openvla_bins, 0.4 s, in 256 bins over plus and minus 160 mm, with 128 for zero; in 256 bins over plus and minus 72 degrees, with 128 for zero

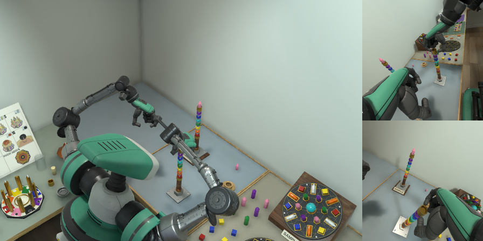R -1 127 1730, -16 66 73, 77 -38 51, 19, tips 17 23 107, 17 71 108, 6 43 74, -10 40 66, -22 40 59. L -159 33 1808, -5 93 37, -100 -6 1, 24, tips 16 -19 106, 17 -74 107, 6 -43 74, -10 -40 66, -21 -39 59. Base. Camera 2257, 4 -77 -64

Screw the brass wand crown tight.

127 128 129 131 79 88 52 128 128 128 128 128 128 128 128 128 128 128 128 128 128 128 128 128 128 128 128 128 64 128 128 128 128 128 128 128 128 128 128 128 128 128 128 128 128 128 128
